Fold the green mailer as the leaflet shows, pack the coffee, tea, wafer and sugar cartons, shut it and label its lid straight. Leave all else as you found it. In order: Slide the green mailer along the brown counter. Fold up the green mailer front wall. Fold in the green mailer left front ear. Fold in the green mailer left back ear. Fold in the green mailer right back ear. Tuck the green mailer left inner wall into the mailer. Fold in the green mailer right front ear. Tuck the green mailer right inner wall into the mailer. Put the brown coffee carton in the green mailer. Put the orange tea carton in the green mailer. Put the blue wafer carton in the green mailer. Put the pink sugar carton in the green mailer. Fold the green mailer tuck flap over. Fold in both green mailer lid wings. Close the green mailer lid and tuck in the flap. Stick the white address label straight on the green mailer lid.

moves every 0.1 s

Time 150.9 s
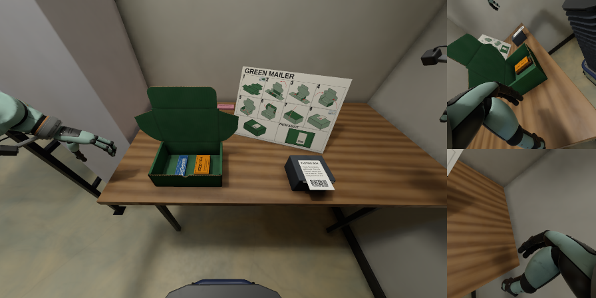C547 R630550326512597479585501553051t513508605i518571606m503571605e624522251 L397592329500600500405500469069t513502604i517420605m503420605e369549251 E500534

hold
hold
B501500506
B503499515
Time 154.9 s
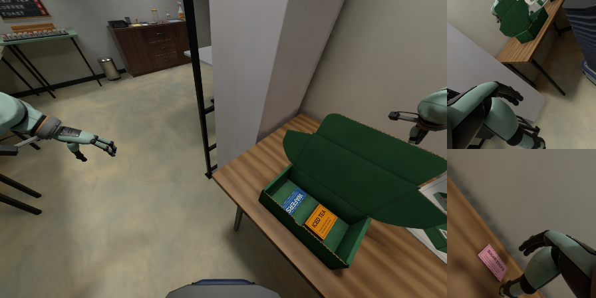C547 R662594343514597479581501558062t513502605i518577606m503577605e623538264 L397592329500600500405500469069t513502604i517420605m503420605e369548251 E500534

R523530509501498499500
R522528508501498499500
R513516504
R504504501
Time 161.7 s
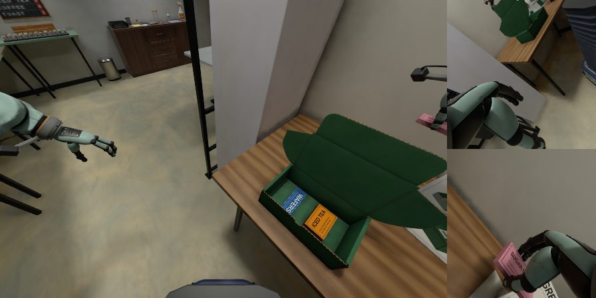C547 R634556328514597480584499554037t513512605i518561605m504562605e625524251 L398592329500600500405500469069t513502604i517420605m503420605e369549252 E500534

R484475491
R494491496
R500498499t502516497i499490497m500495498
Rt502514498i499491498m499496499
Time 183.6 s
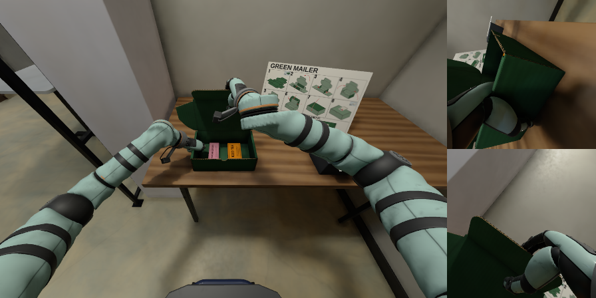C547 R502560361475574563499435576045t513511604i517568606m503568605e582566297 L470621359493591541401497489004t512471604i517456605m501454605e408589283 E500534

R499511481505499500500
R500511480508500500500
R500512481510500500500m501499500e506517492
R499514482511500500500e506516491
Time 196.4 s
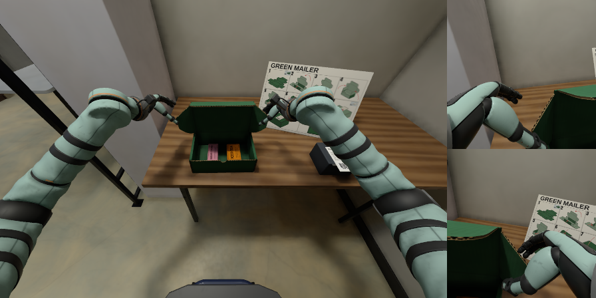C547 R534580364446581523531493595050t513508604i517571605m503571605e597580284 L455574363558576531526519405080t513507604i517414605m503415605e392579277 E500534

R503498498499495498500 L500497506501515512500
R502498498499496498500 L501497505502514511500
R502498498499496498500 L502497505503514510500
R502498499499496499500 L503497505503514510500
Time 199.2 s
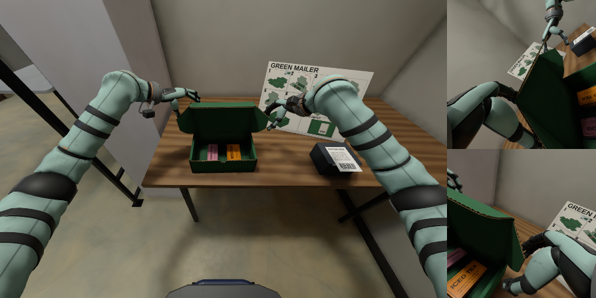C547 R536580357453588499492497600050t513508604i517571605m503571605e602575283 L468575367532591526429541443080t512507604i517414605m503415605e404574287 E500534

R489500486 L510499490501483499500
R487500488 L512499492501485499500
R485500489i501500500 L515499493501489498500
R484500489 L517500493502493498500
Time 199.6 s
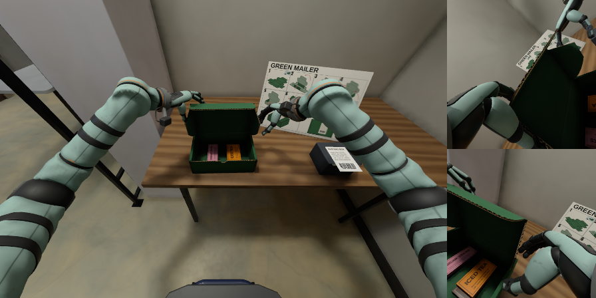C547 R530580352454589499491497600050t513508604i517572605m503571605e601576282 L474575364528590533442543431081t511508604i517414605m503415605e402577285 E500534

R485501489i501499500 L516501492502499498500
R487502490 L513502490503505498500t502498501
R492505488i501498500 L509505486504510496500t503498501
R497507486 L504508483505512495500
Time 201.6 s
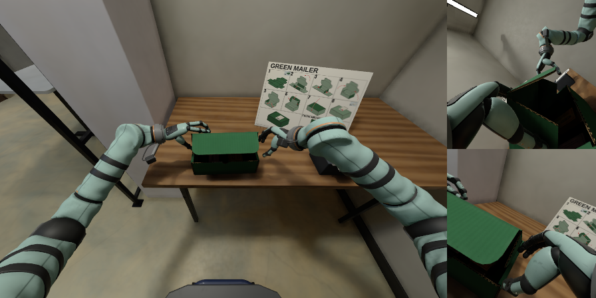C547 R533591340460591510497488599050t513508604i518572606m503571605e608584272 L477591347569569521434572479080t514507604i518414605m503415605e403598271 E500534

R514478506511507491500i500499500 L497505502503507491500
R510478500512506491500e500495503 L497505501503506492500t499497500
R505480494512505491500 L497504500502504493500t499496500
R499481487512504490500 L497504500502502493500t499496500
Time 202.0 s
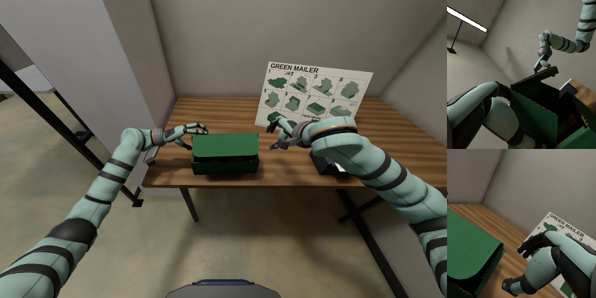C547 R537582340474592529502470596050t513508604i518570605m503571605e609580273 L476593348578560518441580486077t514505604i517416606m503415605e408602271 E500534

R495481482512503490500 L498505499502501494500i501503500
R493482480512503490500 L498506499502501495500t498498500
R492484481511503491500 L498505499501500495500i501502500
R495489489507501494500 L499504499t498501500
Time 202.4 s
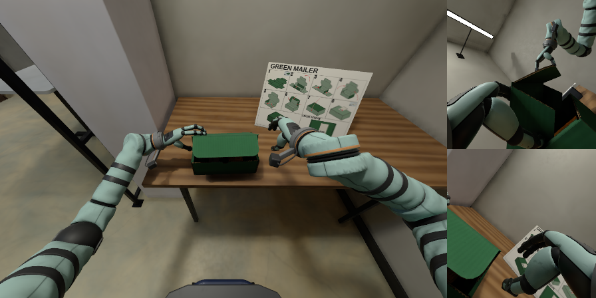C547 R535575333488588546501454589050t513508604i518570605m503571605e607579277 L475595348582554518448584488071t514498604i518414605m503415605e411604271 E500534

L500503499501500499500
R500499499500500500500
hold
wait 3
Li501505502
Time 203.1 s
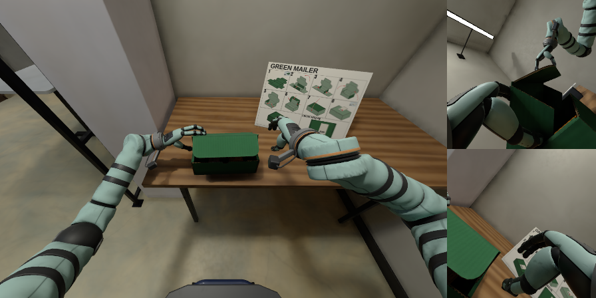C547 R535575332488588547501453588050t513508604i518570605m503571605e606579277 L475595348582554519448584488071t514497605i518414605m503415605e411605270 E500534

hold
R497499500
R478501500501500498500
R459503501503500496500
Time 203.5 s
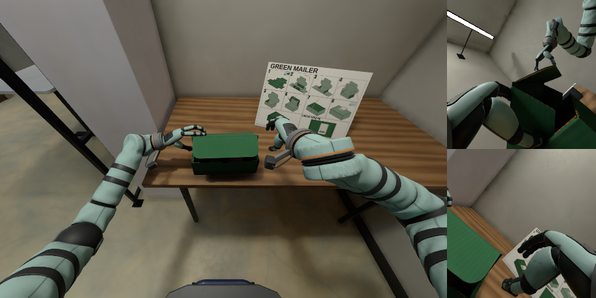C547 R531576333489588547500453588050t513508604i518570605m503571605e602580280 L475595348582554519448584488070t513498605i518415606m503415605e411605270 E500534

R449504501503500496500
R448504501503500496500
R450504501504500496500e449505520 L501502500t498505499
R453505501504500496500e456500516
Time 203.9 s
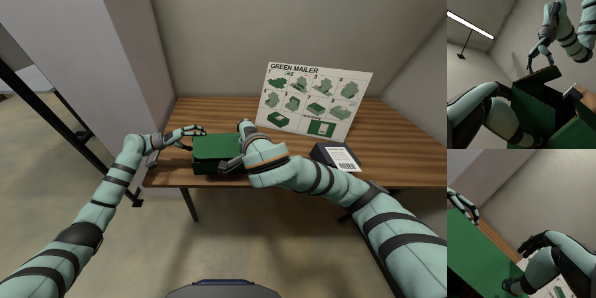C547 R509578333495586551497448586050t513508604i518570605m503571605e579585291 L475595348582553519448585488070t514497605i518415606m503415605e411605270 E500534

R467508504503500498500e473497509 L502502500i500504500
R483510508503499499500 L502503500
R495512511504499500500
R500513512504500501500 L502504500
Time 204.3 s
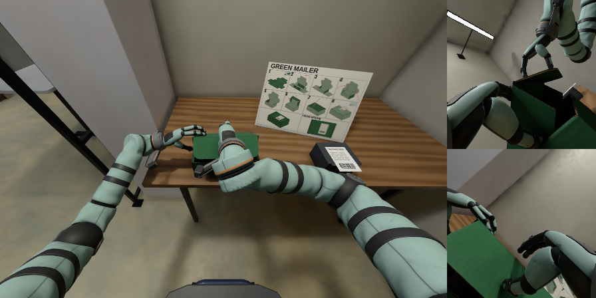C547 R499582337498583556496444583050t513508604i518570605m503571605e572583293 L475595348582553519448585488069t514496604i518415605m503415605e411605270 E500534

R501513513500500501500 L502504500i500503501
R501512514497500500500
R501511515495499500500t500501501 Li500503501
R501509514494499500500 Li500502501
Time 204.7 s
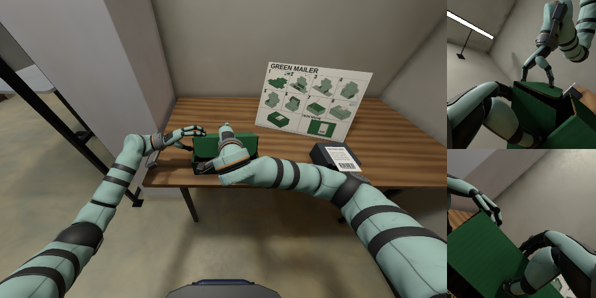C547 R499588343498585553496447584051t513507604i518570605m503571605e574582294 L475595348582554519448584488067t514495604i518416605m503415605e411605271 E500534

R501505509496500500500e501493503 Lt499508500
hold
Li500501500
Rt500503500
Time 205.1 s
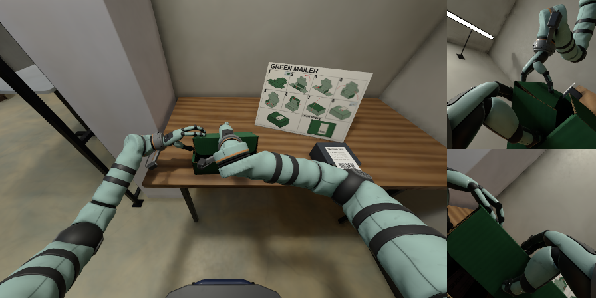C547 R499590345498587550495450587052t513506605i518570605m503571605e574580295 L475595348582554519448584488066t514494605i518416606m503415605e411605271 E500534

Lt499508499
Li501500500
Rt500503500
hold
Rt500504500 Lt500508499i500499500
hold
Lt500509499
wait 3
Rt501504499 Li500501500
hold
hold
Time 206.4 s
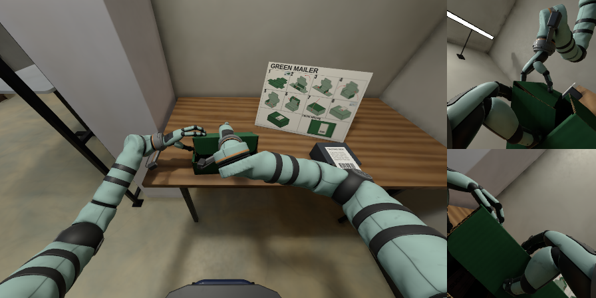C547 R499590345498587550495450586050t512508604i518570605m503571605e574580295 L475595348582553519448585489067t514493604i518414605m503415605e411605270 E500534

Rt501503500
hold
Lt500509499
Rt501503501
hold
hold
Lt501509500i500502501
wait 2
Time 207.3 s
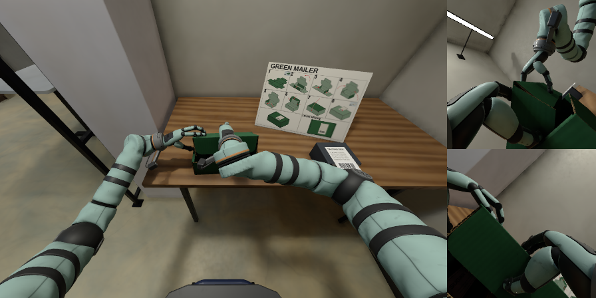C547 R499590345498587550495450586050t513508605i518570605m503571605e574580295 L475595348582553519448585489067t514494605i518414605m503415605e411605270 E500534

Lt501509499
hold
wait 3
R501504498502500500500
R501508495503500500500t501502500
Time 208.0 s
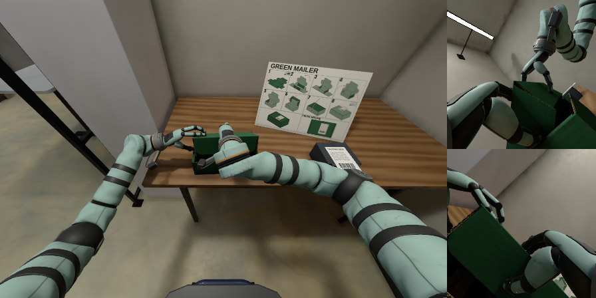C547 R499590345498586551495449586049t513509605i518570605m503571605e574581294 L475595348582553519448585489066t514494604i518415606m503415605e412605270 E500534

R501511494
R500512494 Lt502509499
R500512494495500500500 Li500499499
R501512494491500500500i499499500
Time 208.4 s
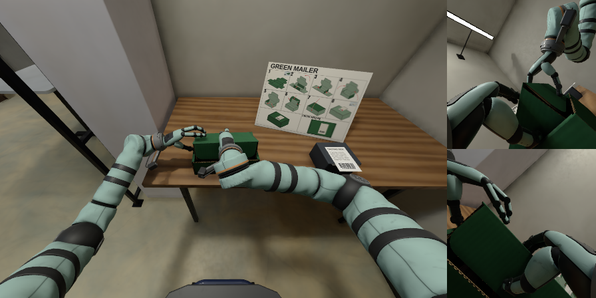C547 R499595342498587550495450587052t513508605i518572605m503572605e574584293 L475595348582554519448584489066t514494604i518416606m503415605e411605271 E500534

R501507496493500500500i499498500 L502502500
Rt500506499i500496500
Rt500508499i500494500m501497500 Li500499500
hold
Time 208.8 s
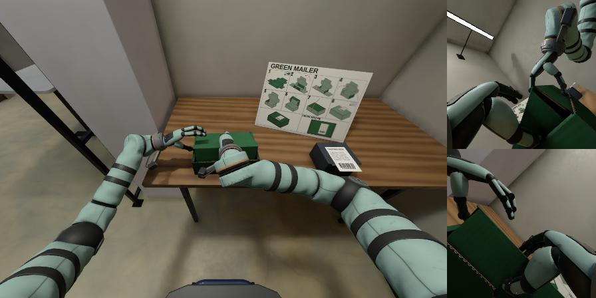C547 R499597341498589545495455589052t513508604i518572605m503573605e574585292 L475596348582554519448584489066t514493604i518415605m503415605e412605271 E500534

Rt500507500
Ri500495500
Rm500497500
hold
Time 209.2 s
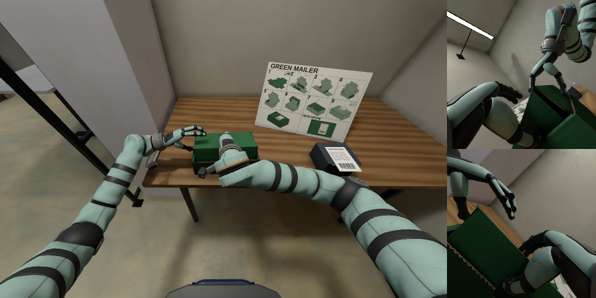C547 R499597341498589545495455589051t513508604i518572605m503572605e574585292 L475595348582554519448584489067t514493604i518414605m503415605e412605270 E500534

hold
hold
Rt500504500i500496500
Rt499503500i500497500m500498500
hold
hold
Rt500506500i500495500m500497500
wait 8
Ri500496500
hold
Rt500505500
hold
hold
Rt500506499i500495500
hold
Rt500506500
Rt500505500i500496500
Rt500503500i500497500m500498500
hold
Rt500502500i500498500m500499500
hold
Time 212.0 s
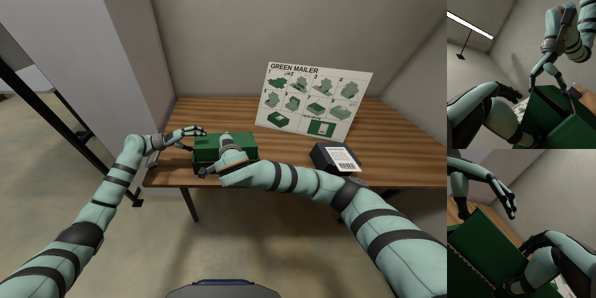C547 R499597341498589545495455589052t513508604i518572605m503572605e574585292 L475595348582554519448584489067t514493604i518414605m503415605e411605270 E500534

Rm500498500
Rt500504500i500497500
Rt501507500i500495500m500497500
R501501500499500500500t501506500i500496500m500498500
R501501498493500500500t500502500i500499500m500499500e499497502
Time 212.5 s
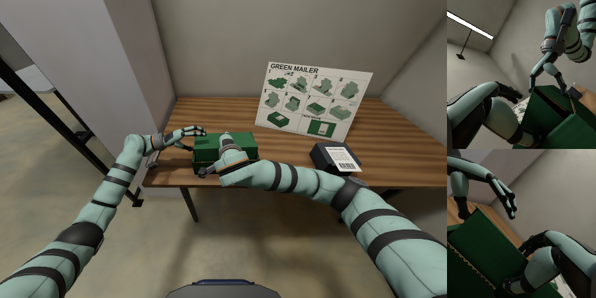C547 R499597341498590543495457590051t513509605i518571605m503572605e574585292 L475595348582554519448584489067t514493604i518414605m503415605e411605270 E500534

R501502496486500500500t500499500i500501500m500501500
R501502494483500499500t500497500i500502500m500501500
R501502493482500499500m500501500
R502502493482500499500
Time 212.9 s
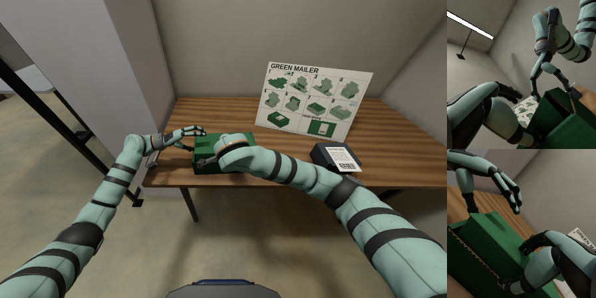C547 R500598338499598520495480598058t513507605i518576605m503578605e571584293 L475595348582554519448584489067t515493604i518414605m503415605e412605270 E500534

R501503492482499499500m500497500e494495504
R501504492482499500500i500497500m500495500
R501504493483500500500m500493500
R501505494486500499500i500496500m500492500
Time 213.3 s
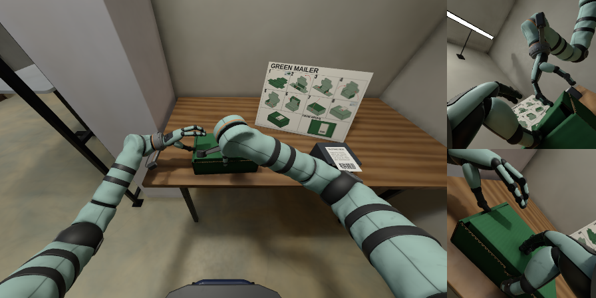C547 R500599335500600497494503600059t513506605i518576605m503578604e569582295 L475595348582554519448584489067t515494604i518414605m503415605e411605270 E500534

R501505495490500499500m500491501
R501504497493500500500i500496501m500492501
R501504499494500500500
R501504499495500500500
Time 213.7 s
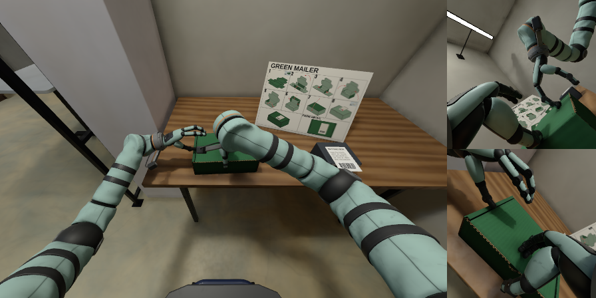C547 R500601334501599487495513599053t513506605i518573605m503570605e568581295 L475595348582554519447584489067t515494604i518414605m503415605e411605270 E500534

R501502499496500500500m500501500
Rm500503500
hold
Ri499499500m500502500
hold
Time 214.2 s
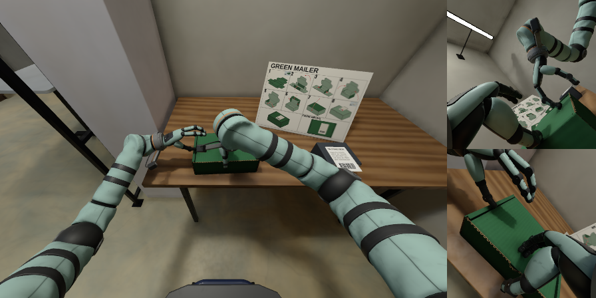C547 R500601334501599485495515599054t513506605i518573605m503572605e568581295 L475595348582554519448584489067t515494604i518414605m503415605e411605270 E500534

hold
R501501499499500500500m500501500
Ri500499499
hold
hold
Ri499500500
Ri500501500
hold
Ri501502501
hold
hold
hold
Ri500503500
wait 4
Ri501504500
hold
Ri501504499
hold
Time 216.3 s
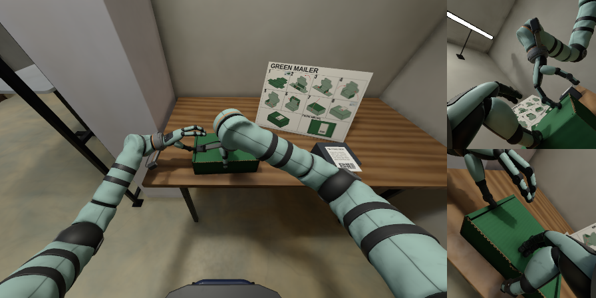C547 R500601334501599485495515599055t513506605i518573605m503573605e567581296 L475595348582554519448584489067t514494604i518414605m503415605e411605270 E500534

Ri501504499
Ri500504500
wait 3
Ri500502500 L502501500
L502499500
L502498500
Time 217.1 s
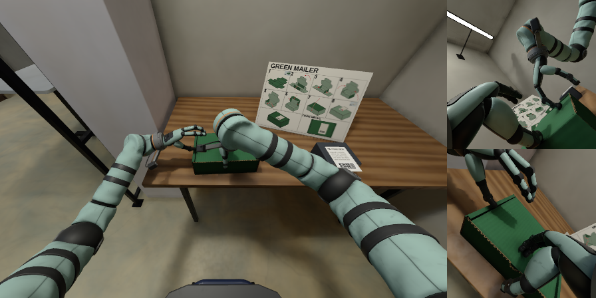C547 R500601334501599485495515599055t513506605i518574605m503573605e567581295 L475595348582554519448584489068t515495604i518414605m503415605e411605270 E500534

L502496499
L501493499
L501490499
Ri499502500m500500499 L499482497499500501500t499504500
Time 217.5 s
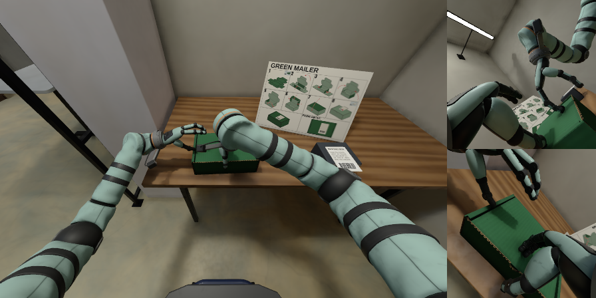C547 R500601333501599485495515599055t513506605i518574605m503573605e567580295 L475593348583553519448585489075t516502603i518414605m503415605e411604270 E500534

L495478494498499504500t497505501
L488485487496496511500
R501500499m500501500 L481495480493494518500
R501499499 L477500475491494522500
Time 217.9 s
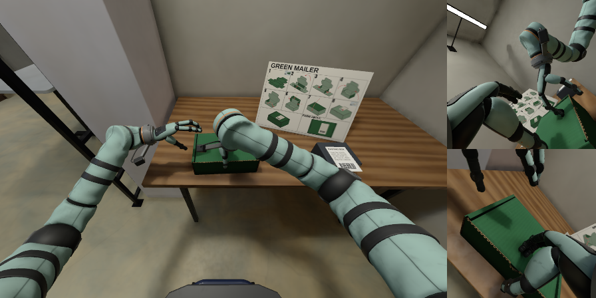C547 R500601333501599484494516599055t513506605i518574605m503573604e567580295 L470587342572567519436574480080t513507604i518414605m503415605e399598267 E500534

R501497499m500500501 L476503474491494524500
R502496499 L476503474491493525500
R502495499i500499501 L476503473490493525500
R501492498i500498500 L476503473490493524500
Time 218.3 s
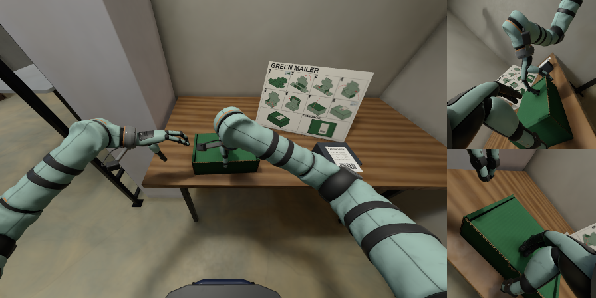C547 R500600333501599484495516599056t513506605i517576605m503573605e568579295 L458590331540591514417542463080t513507604i518414605m503415605e381581261 E500534

R501489498 L476504474490494524500
R504482499i500498500 L476504474490494525500
R509476501501500500500 L478504476491494523500
R524481503504500500500 L486501485494496514500
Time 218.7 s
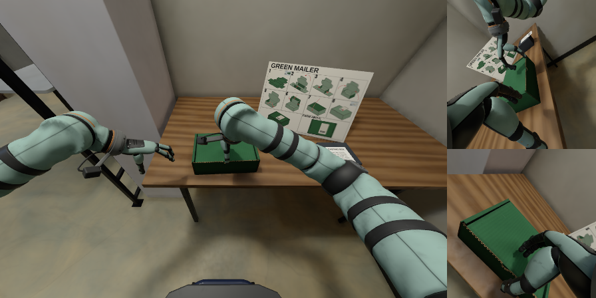C547 R502593334501599485495515599055t513506605i517573605m503573605e569574297 L446593319505600503413505451080t513507604i518414605m503415605e373563257 E500534

R539489505506499501500e530507491
R549493507506499501500e536514485 L501498499499500501500
R553494507507499500500e538514481
R553495507507499500500 L501499499
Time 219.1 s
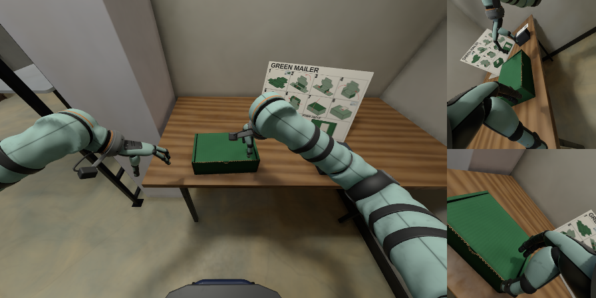C547 R521590337500600495493505600055t513506605i517573605m503573605e585578291 L444593318500600500414500450080t513507604i518414605m503415605e372561257 E500534

R553495507507499500500
R553494507507499501500
R553495507507500501500e531511472
R553495508508500500500e527511472
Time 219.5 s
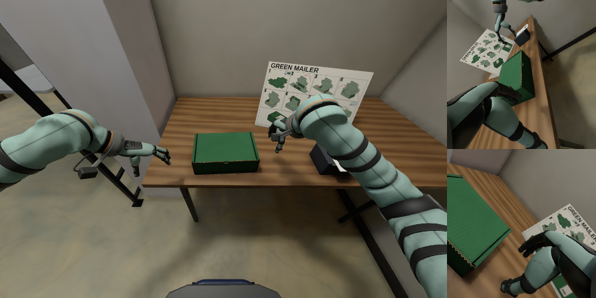C547 R544588341498600505492495600055t513506605i517573605m503573605e601582280 L444593318500600500414500450080t513507604i518414605m503415605e372561258 E500534

R552495508508499500500e525508471
R552495507507499500500e523507471
R552495507507500500500
R552496507508500500500
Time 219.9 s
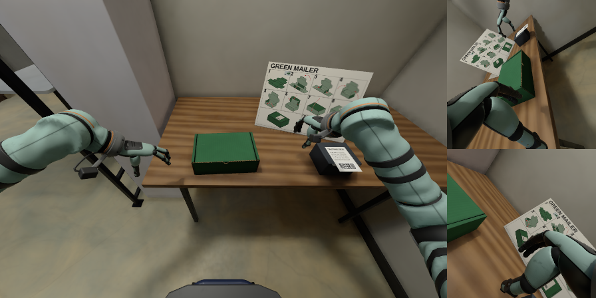C547 R567586346497599516490483598055t513506605i517573605m503573605e612585267 L444593318500600500414500450080t513507604i518414605m503415605e372561258 E500534

R553495507508499500500
R553495507508499500500e510506478
R552495507508500501500e506507482
R552495507507500501500e505505486
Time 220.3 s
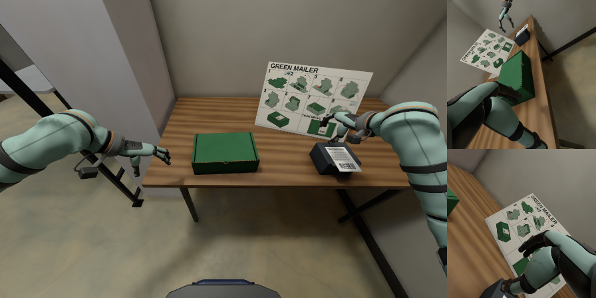C547 R590584350496596528489472595055t513506605i517573605m503573605e617587256 L444593319500600500414500450080t513507604i518414605m503415605e372561258 E500534

R552495508507499500500
R552495508508499500500
R552495507508500500500
R551495507508500500500
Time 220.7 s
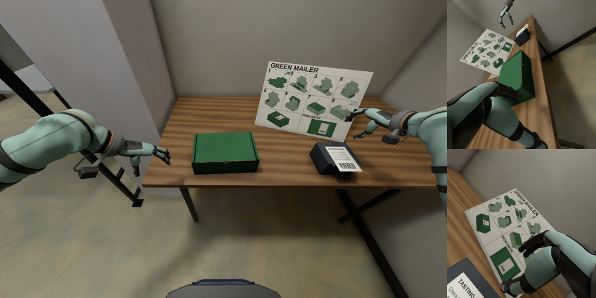C547 R613582354494592538488461591055t513506605i517573605m503573605e619587252 L444593318500600500414500450080t513507604i518414605m503415605e372561258 E500534

R551495507508500500500e498498507
R551495507508500500500e497496512
R547495507507500500500e497492514
R529497504504500499500
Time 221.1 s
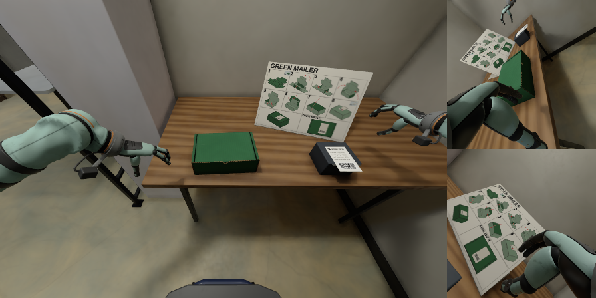C547 R636581358492587548488451586055t513506605i517573605m503573605e619585256 L444593319500600500414500450080t513507604i518414605m503415605e372561258 E500534

hold
hold
hold
hold
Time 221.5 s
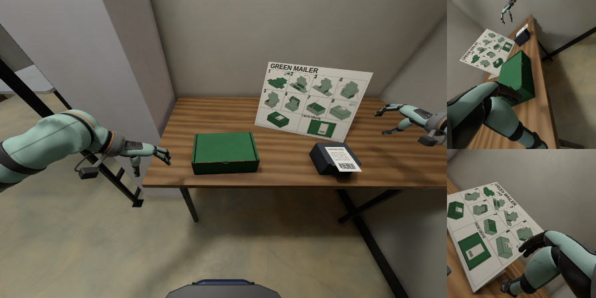C547 R638581358493587549488450586055t513506605i517573605m503573605e619584257 L444593319500600500414500450080t513507604i518414605m503415605e372561258 E500534

hold
R499498500
hold
hold
hold
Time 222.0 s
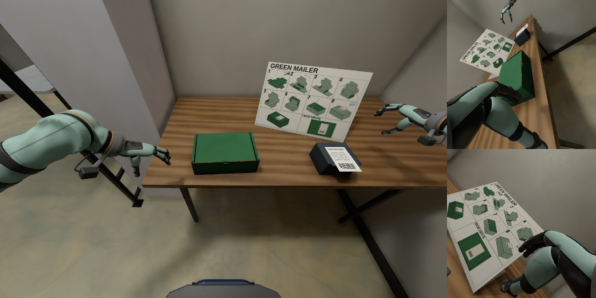C547 R638581358493587549488450586055t513506605i517573605m503573605e619584257 L444593319500600500414500450080t513507604i518414605m503415605e372561258 E500534

B499503499
B494511496
B488523491
B482534486
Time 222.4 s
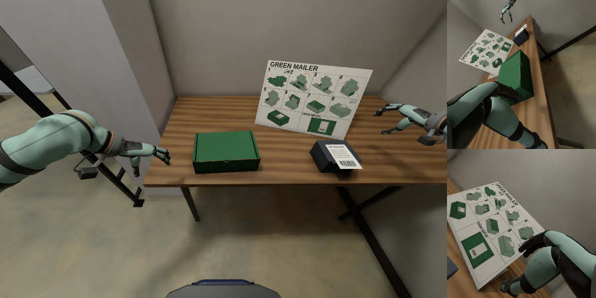C547 R637582358493587549488451586055t513506605i517573605m503573605e616584255 L443593318500600500414500450080t513507604i518414605m503415605e370561256 E500534

B478544482
B475550480
R498498499 B473553479
B473554478
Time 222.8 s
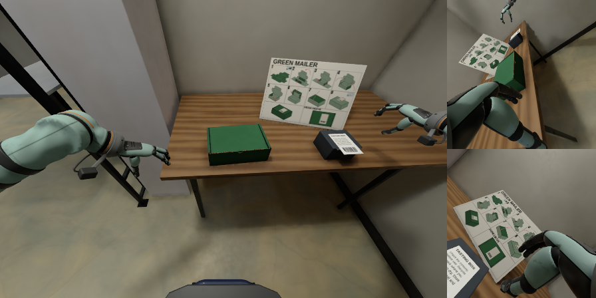C547 R638581358493587549488450586055t513506605i517573605m503573605e619584257 L444593319500600500414500450080t513507604i518414605m503415605e372561258 E500534

B475552479
B477545482
B481537485
B487526490
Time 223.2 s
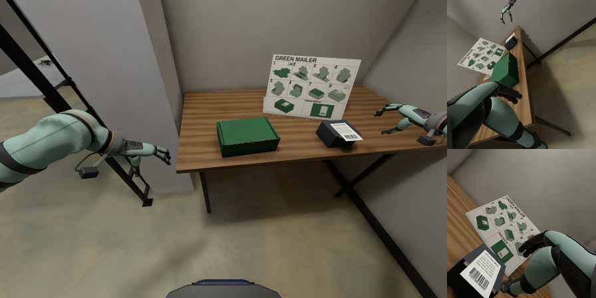C547 R638580359494587549488450586055t513506605i517573605m503573605e620584258 L445594319501600500414501450080t513507604i518414605m503415605e373562259 E500534

L503499500500500501500 B493514495
R504503501500500501500 L504499501
hold
R502499499
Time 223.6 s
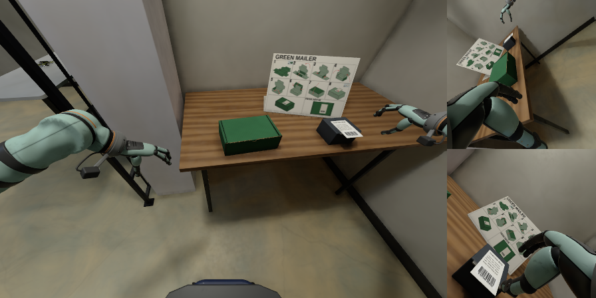C547 R638581359493587549488450586055t513506605i517573605m503573605e618584257 L445594319500600500414500450080t513507604i518414605m503415605e372561258 E500534

hold
hold
hold
hold
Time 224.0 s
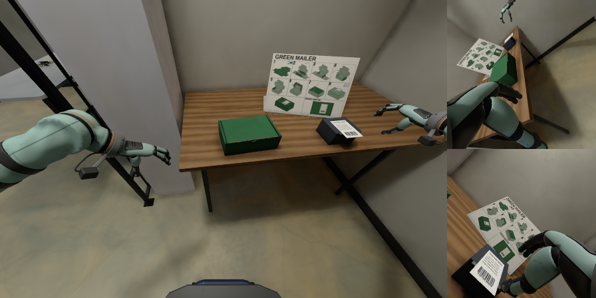C547 R638581358493587550488450586055t513506605i517573605m503573605e619584257 L444593319500600500414500450080t513507604i518414605m503415605e372561258 E500534

hold
hold
hold
R498508499505500501500t500505500i500494500m500494500
